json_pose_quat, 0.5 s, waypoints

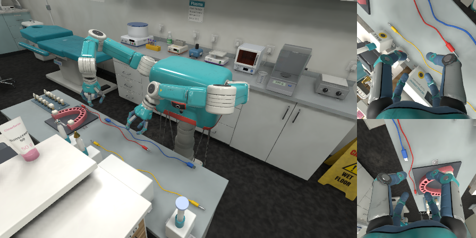R 352 -409 163, -5 -20 -98, 53 -83 15, 55, tips 0 -35 123, 34 0 123, 0 34 123, -34 0 123. L 392 -95 147, 40 -37 -84, -88 10 -46, 56, tips 0 35 123, 34 0 123, 0 -34 123, -34 0 123. Base. Camera 860 376 695, -71 -36 -61, -49 87 5
{"right": {"position": [0.352, -0.409, 0.163], "rotation": [0.091, 0.956, 0.273, -0.053], "gripper": 0.055, "thumb": [0.000, -0.035, 0.123], "index": [0.034, 0.000, 0.123], "middle": [0.000, 0.034, 0.123], "ring": [-0.034, 0.000, 0.123]}, "left": {"position": [0.392, -0.095, 0.147], "rotation": [0.037, -0.611, 0.739, -0.282], "gripper": 0.056, "thumb": [0.000, 0.035, 0.123], "index": [0.034, 0.000, 0.123], "middle": [0.000, -0.034, 0.123], "ring": [-0.034, 0.000, 0.123]}, "base": [0.000, 0.000, 0.000]}

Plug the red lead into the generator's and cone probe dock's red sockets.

{"right": {"position": [0.349, -0.421, 0.142], "rotation": [0.090, 0.957, 0.271, -0.053], "thumb": [0.000, -0.034, 0.123]}, "left": {"position": [0.379, -0.081, 0.087], "rotation": [0.078, -0.856, 0.509, -0.041], "index": [0.035, 0.000, 0.123], "middle": [0.000, -0.035, 0.123], "ring": [-0.035, 0.000, 0.123]}}
